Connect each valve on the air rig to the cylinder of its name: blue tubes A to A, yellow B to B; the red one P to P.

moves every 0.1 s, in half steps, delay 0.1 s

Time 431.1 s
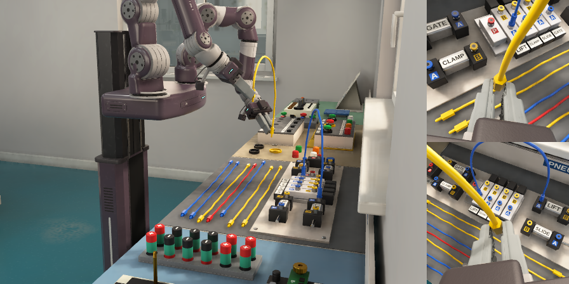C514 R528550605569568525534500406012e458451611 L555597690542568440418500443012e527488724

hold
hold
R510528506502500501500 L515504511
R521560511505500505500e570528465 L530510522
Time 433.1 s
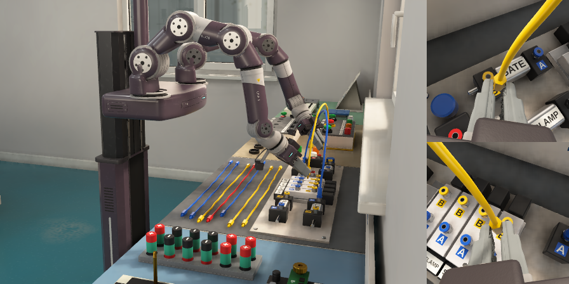C514 R576614608569568525534501406012e514507600 L610614692541569440417500444012e549514722

R524508496 L521506485
R508500498
hold
L496496501
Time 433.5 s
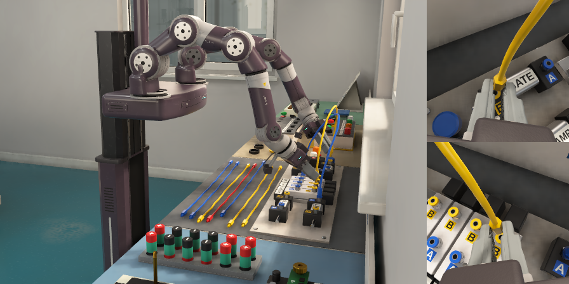C514 R581616607569568525533500406012e516512600 L614616690541568440418500443012e551519720

hold
hold
hold
hold
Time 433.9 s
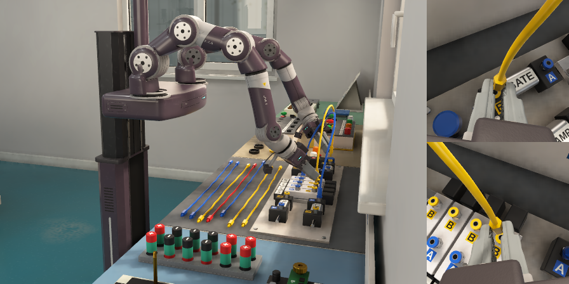C514 R581616607569568525534500406012e516512600 L614616690541568440418500443012e551519720

hold
R493508498 L496504501502500493500
R491518496500500498500 L496512501503500487500
R493518498 L498514500503498489500
R496512499 L498512500
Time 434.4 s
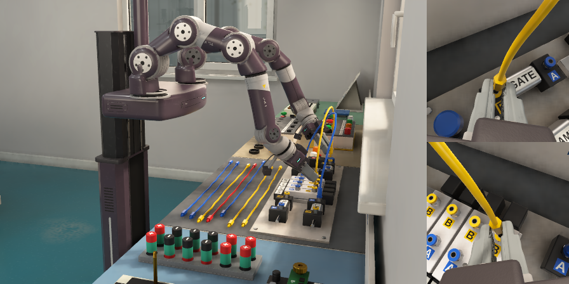C514 R581618607569568525534500406012e517513600 L614617690544567441418504443012e551520720

R498512500 L498512499
R498514500 L498514499
R498514499 L498514499
R496518499499500504500 L496518501502500501500
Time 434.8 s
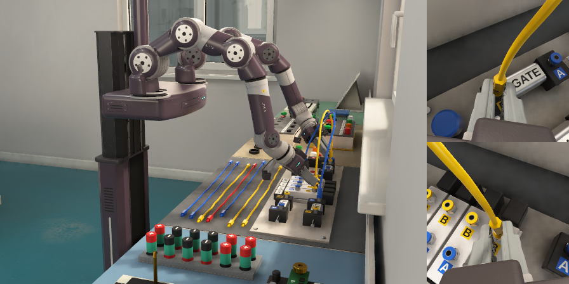C514 R581621607570568524534500406012e517516599 L614620690546567441418506443012e551523719

R496522499 L496522501505500505500
R495522497 L496524501
R496524499497500505500 L498524500
R498524500 L500526498
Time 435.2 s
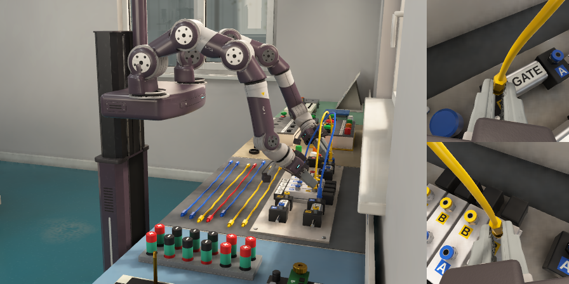C514 R580623607570567525534500406012e517519599 L614621690546567441418507443012e551525719

R498524499 L498526500
R495522497498500509500
R496520499 L498522500506500507500
R498520499 L501520498
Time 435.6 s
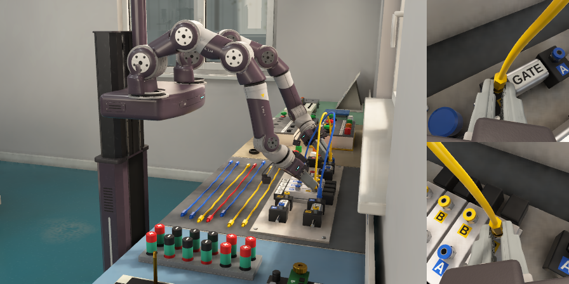C514 R580624607570567525534499406012e517520599 L614623690546566441418507443011e551526720

L500520498
R496520499
R498514499499502506500 L500514498503498503500
R498508499499502504500 L500506498502498501500
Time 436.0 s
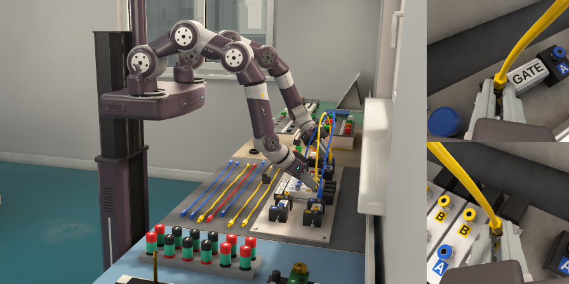C514 R580624607570567525534499406012e517520599 L614623690546567441418506443011e551526720

R498502499500500502500 L501500498502500500500
R498498500 L501496498500500500500
hold
R498496500
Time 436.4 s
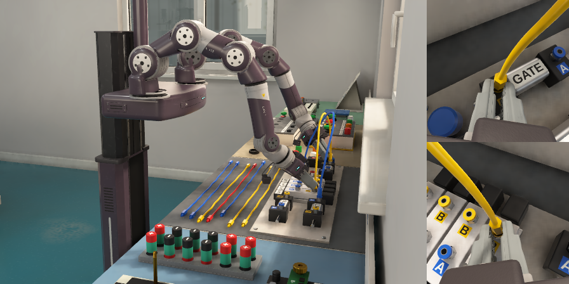C514 R580624607569568525534500406012e517519599 L614623690545567441418506443011e551525720

hold
hold
hold
L500498498500500500510
hold
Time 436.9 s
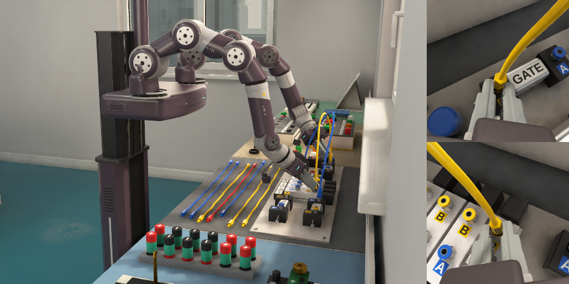C514 R580624607569568524534500406012e517519599 L614623690545567442418506443011e551525720

hold
L498498500
L498496500
L502482493501500504500
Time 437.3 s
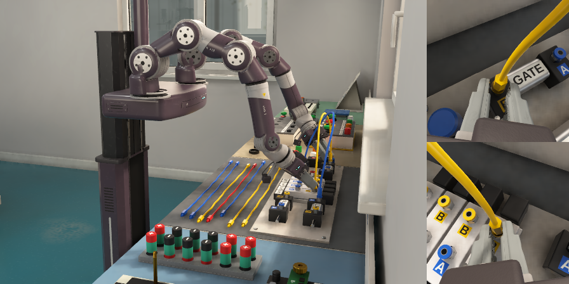C514 R580624607569568525534500406012e517518599 L614623690545567441418506443021e551525720

L509464485500500508500
L512456483500500510500
L510460483502500510500
L505474488501500506500
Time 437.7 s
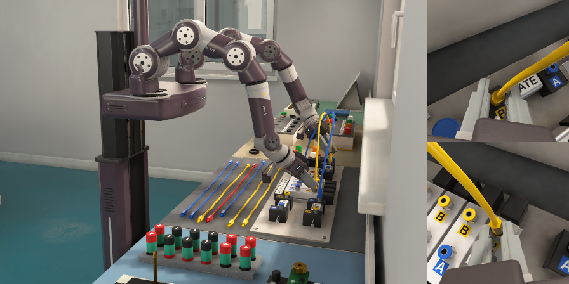C514 R580624607569568524534500406012e517519599 L617616688541570442418501443021e552520718

hold
hold
hold
L496498501500500500487
hold
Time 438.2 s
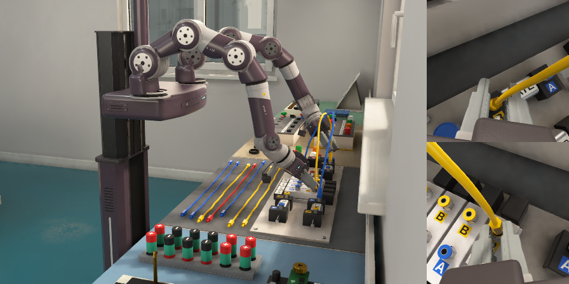C514 R580624607569568525534500406012e517518599 L617614687540571442418500443021e552517717

hold
hold
L498502500
L498510500
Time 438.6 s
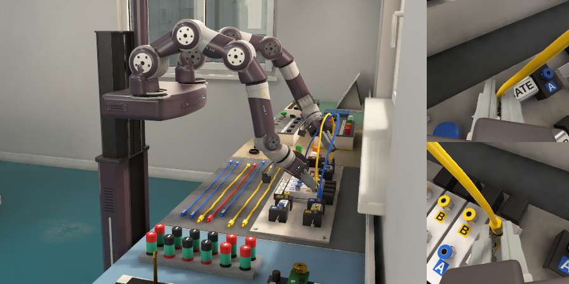C514 R580624607569568525534500406012e517518599 L617614687540571442418500443007e552517717

L496514501
L496518501502500501500
L494524501
L495532503
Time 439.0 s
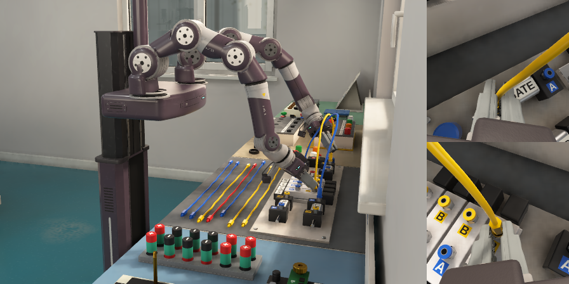C514 R580624607569568525534500406012e517519600 L617615687540571442418500443008e553519717

L495534503
hold
L494528501
L496518501
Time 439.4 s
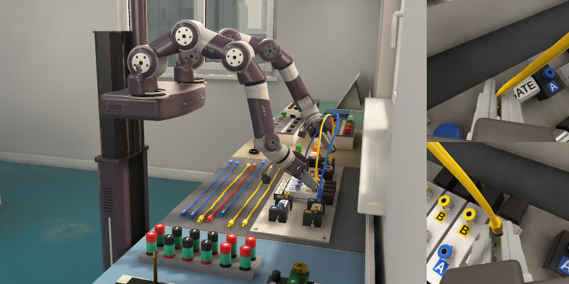C514 R580624607569568525534500406012e518519600 L617615687541570441418500443008e553520717

L496508499503500503500
L496500499502500501500
L496496499500498500513
L496496499
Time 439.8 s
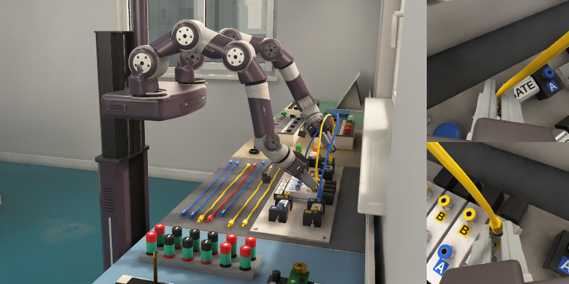C514 R580624607569568525534500406012e517519599 L617615687540571442417500444008e553518717

L498498499502500500500
hold
L495502503
L491512506
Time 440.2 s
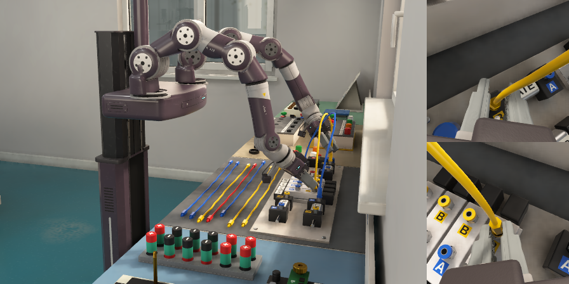C514 R580624607569568525534500406012e517518599 L617615687540571442418500443021e552518717

L490520511
L490524511
L490518509
L493508504
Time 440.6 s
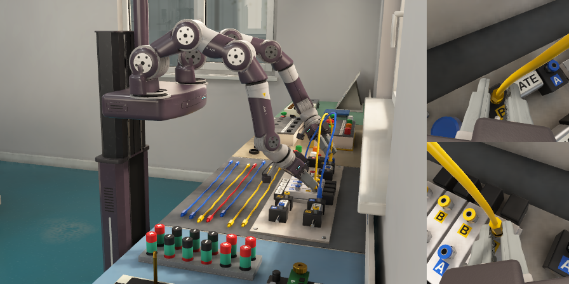C514 R580624607569568525534500406012e517518599 L616619689540571442418500443021e552521718

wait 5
L496498499
hold
hold
hold
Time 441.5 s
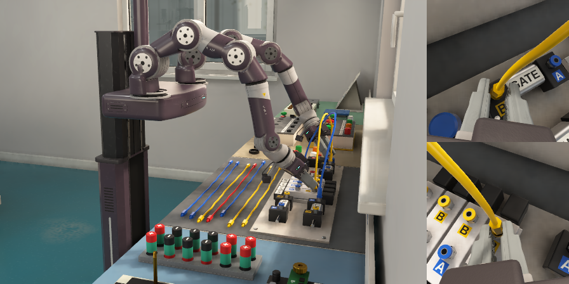C514 R580624607569568525534500406012e517518599 L615620689540571442418500443021e552522718

R498498500501500498510
R498498500501500498509
hold
hold
R486490493 L492488508
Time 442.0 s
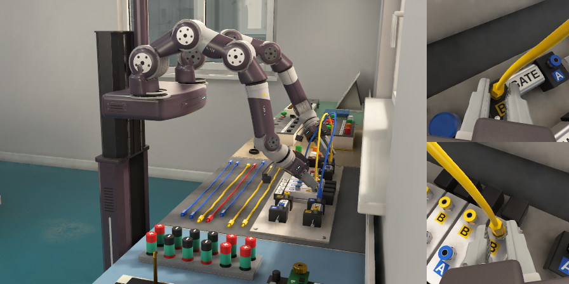C514 R581623607569568525534500406021e517519599 L615620689540571442418500443021e552522718

R466476486 L478474526
R446464480497498503500 L465462542500502500500
R435460477492496508500 L458456547504504499500
R437462476485492514500 L456460546508510498500
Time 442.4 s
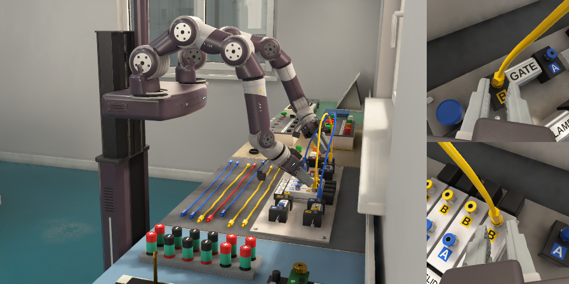C514 R575620605569568525534499406021e515513597 L612616694540571442418500443021e551517722

R447470478478488520500 L462468538514514499500
R456478480475484525500 L465478527518516500500
R457482477474484527500 L466480523520516499500
R455486476474484527500 L464484519522516499500
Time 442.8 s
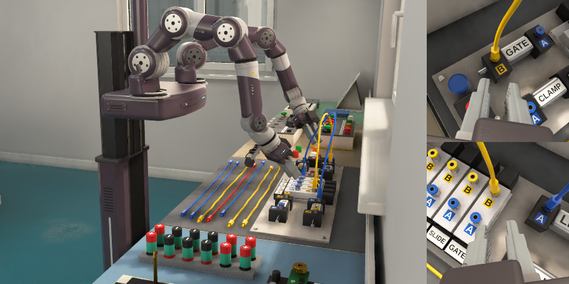C514 R563613601558579519542491410021e511500596 L604610702536576446413506450021e547507726

R455488474474484527500 L461488516524514498500
R454492470474484527500 L459492508527514500500
R455496468473486525500 L460496504529514501500
R455500466471484526500 L459500500531516501500
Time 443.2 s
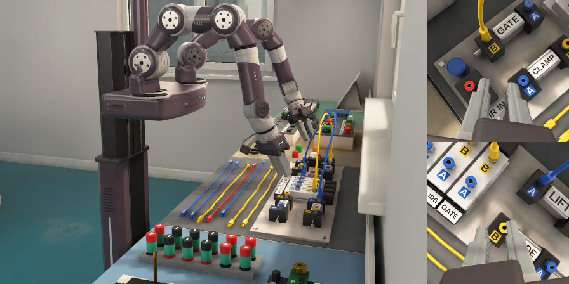C514 R554611595540591509555484418021e509492598 L596607706532584456409515461021e544498724

R454502464472484527500 L458502496531516501500
R454506462472486527500 L457506494533514500500
R456508461471486526500 L457508492535514502500
R458510461473484525500 L457510492536514504500
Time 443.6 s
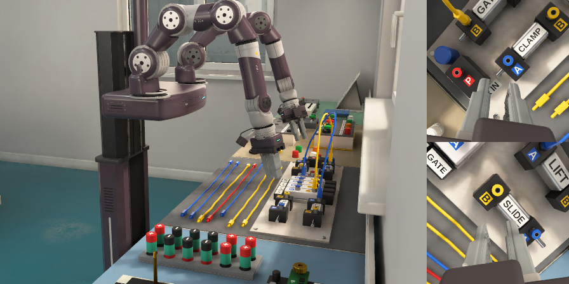C514 R545611588522597494566481428021e509490599 L588608706528592473406522475021e541493718

R458510463473484525500 L459510492536514504500
R460512464473484525500 L460514489538512503500
R463512468473486525500 L463514491538512503500
R466512469475488523500 L465516492538512503500
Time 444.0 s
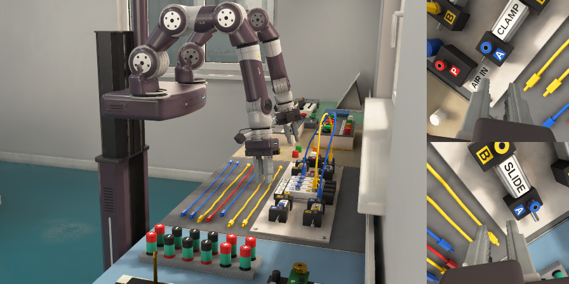C514 R537614580506597477578481440021e511492601 L580611704525597495403524491021e539490707

R471512472477488522500 L468516494538512503500
R473514476477486522500 L469518493538512505500
R474516478476486520500 L474520494536512506500
R475518481478488520500 L476522495536512506500
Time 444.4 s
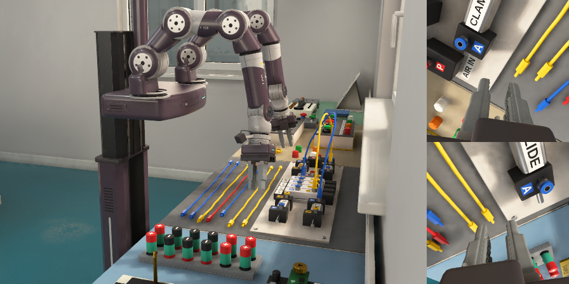C514 R531617575493592461586486450021e514497603 L573614703523595520403522506021e540493695

R477518483480488519500 L479524497538512505500
R482520486480488517500 L483526498538510505500
R485524487480490517500 L485528499536510506500
R485530489480490517500 L486532501537512507500
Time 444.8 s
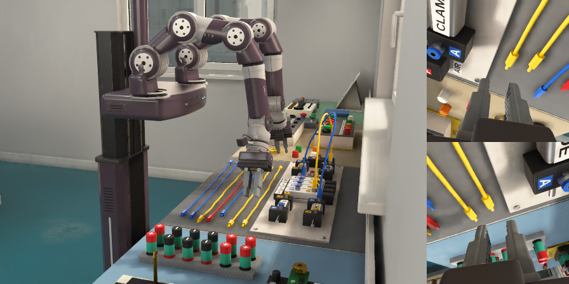C514 R527621571485583447591491460021e517506606 L569620702522587544403515519021e543502682

R487532491481490517500 L488536503537512507500
R489536490483490514500 L493538504532510506500
R492540492488492511500 L495540505524506505500
R493532496493496506500 L497534505513504503500
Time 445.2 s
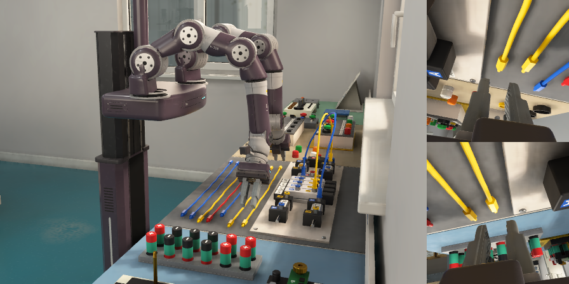C514 R524628568479573435595498468021e520518609 L567627702521575563404503529021e543516672

R496514499 L499516502
hold
L496498501500500498500
hold
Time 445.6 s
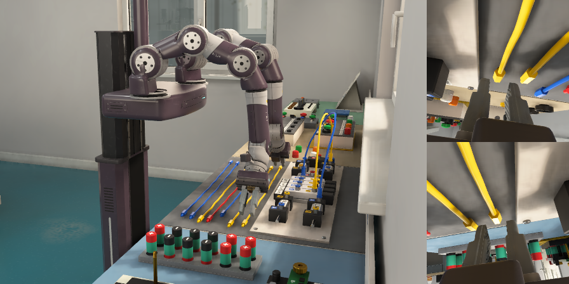C514 R523633568478571433595500469021e521524610 L567632703521571567405500531021e543523670

hold
hold
hold
R500498500 L500498502
hold
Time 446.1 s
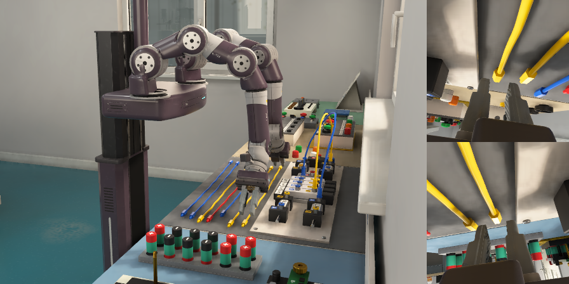C514 R524633568478571433595500469021e520524610 L567632703522571567405500531021e543523670

hold
R499498502
hold
R498498500 L499502502
R496500499 L501512514
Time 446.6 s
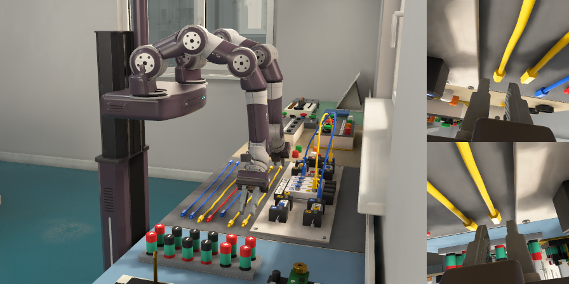C514 R524633568478571433595500469021e521524610 L567632703522571567405500531021e543523670

R493506498500498500500 L504520524
R491512490 L505516519
R490518484
R492516483 L499502504
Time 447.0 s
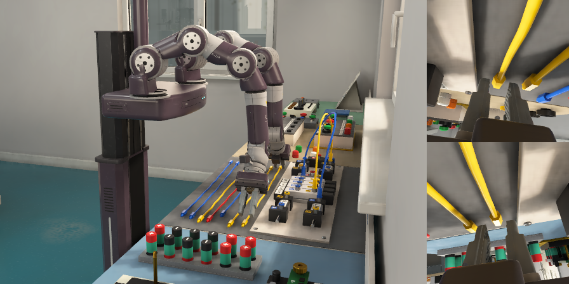C514 R523634567479571433595500470021e520525609 L568635706521571567405500530021e544526673

R495512489 L499504506
R496506493 L500506508
hold
L500500502
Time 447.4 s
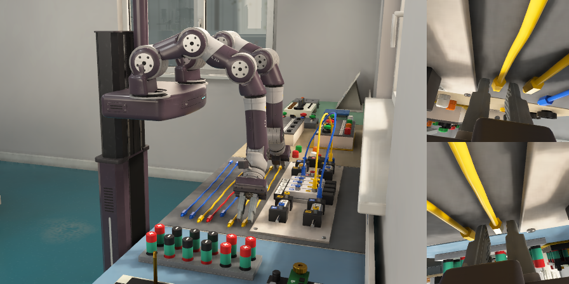C514 R522637564479571433595500470021e520528607 L568636707522571567405500531021e544527674

hold
R498500500500500500479 L498498500500500500479
hold
hold
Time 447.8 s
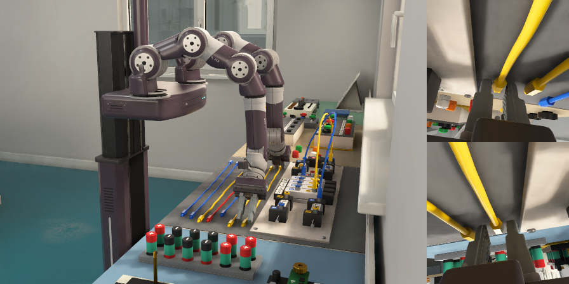C514 R522637564479571433595500470021e520528607 L568637708522571567405500531012e545528674

hold
R500488500501502496500 L498488500498500499500
R500472498505504488500 L498472499489496498500
R500460498512508481500 L499460494481492498500
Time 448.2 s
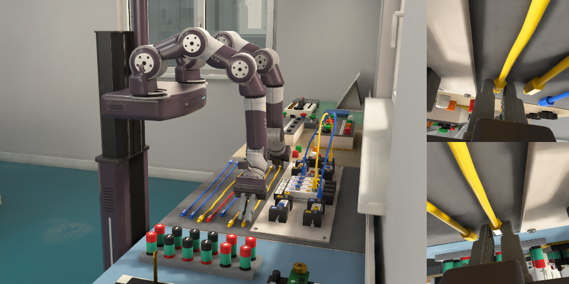C514 R522637564479571433595499470012e520527606 L568636708522571567405500531012e545527674

R501456498517512475500 L498458492475490498500
R503458495520512471500 L500460490471488499500
R505462495522512470500 L501462485469488499500
R507464494522512470500 L502464481468488497500
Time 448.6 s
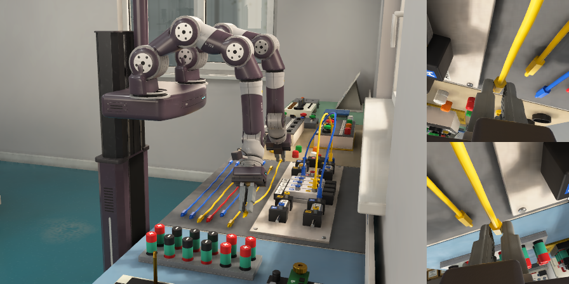C514 R523628563488581442592486462012e515513601 L569628706519581555403507524012e545513679

R509464494522512470500 L503466477468488497500
R509464494523512470500 L502468473467486498500
R511466493524512472500 L501468471467486498500
R513468495526510473500 L502468467467486498500
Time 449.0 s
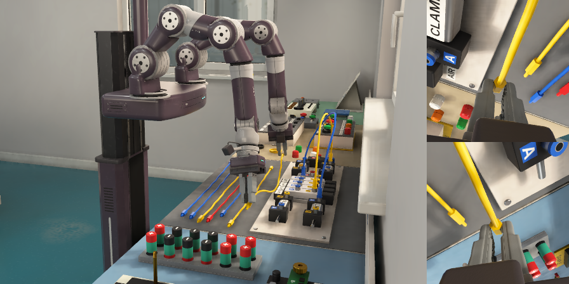C514 R525621562503590457583474451012e506502595 L569621701516592536402513513012e544501685

R515470494526510473500 L501472463467488498500
R519472495526510471500 L502474458464488496500
R522474497526510473500 L501476454464486496500
R522476497527510475500 L503476452465486498500
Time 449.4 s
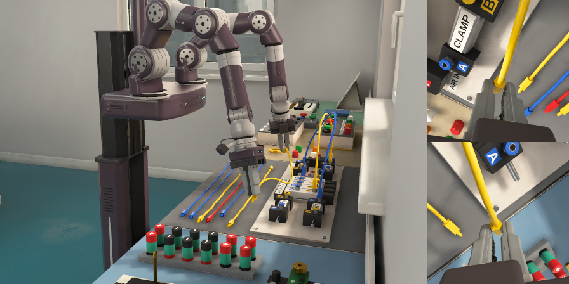C514 R528615561519594473573468440012e495496591 L570615693516598514401516500012e542492690

R524476496529512474500 L504478450465486498500
R526480498529510474500 L504484448464486496500
R526482498529510474500e468518487 L505484445464486496500
R526484498529512476500 L504486448462486497500
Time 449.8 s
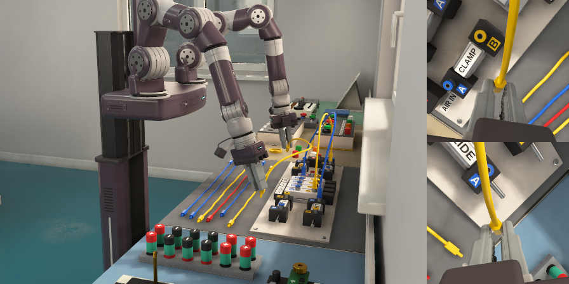C514 R534610560535593490562469428012e486496588 L571611682518598491402516485012e541488693

R528486497530512478500 L504490448462488497500
R533490498530512478500 L508492447462486497500
R535494502530512480500 L509496442462486497500
R540498505531512482500 L511500442462486497500
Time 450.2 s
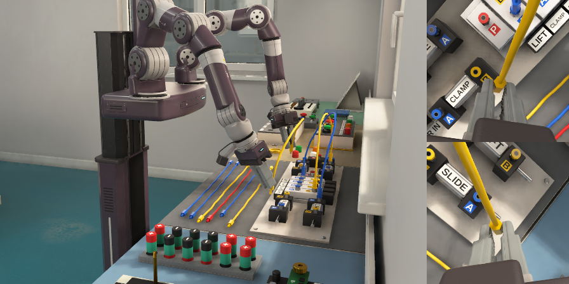C514 R540608559549587506550477417012e483500584 L573608671522592468405513472012e540489694

R545500508531512482500 L516504438462486497500
R556506509531514482500 L525510434462486497500
R566512511529516485500 L535516432464486496500
R578520508524514488500 L547522433470490497500
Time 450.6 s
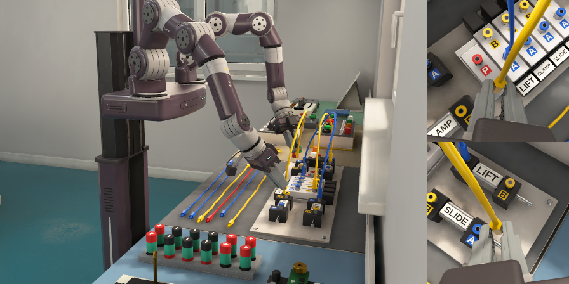C514 R550609560561577519540491409012e486507579 L577609657528580447409505460012e543496693

R586524506515508492500 L558526434481494496500
R581522503 L559526445
R564518503501502498500 L550522459
R542512502 L533514475
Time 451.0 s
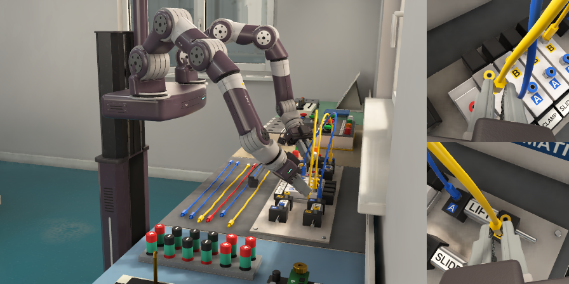C514 R567614561566571524534500406012e495518576 L588614644532571437411500455012e547508688

R517504502 L512506491
hold
hold
hold
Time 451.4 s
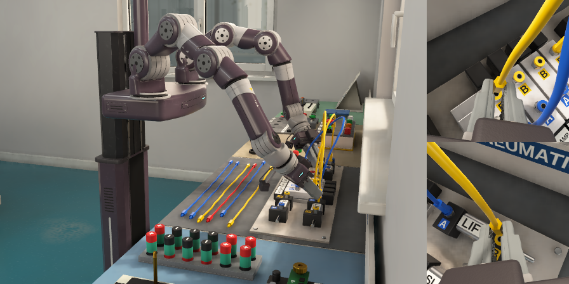C514 R573615561567570524534500406012e499522576 L593616640532571437411500455012e548511686

hold
hold
hold
hold
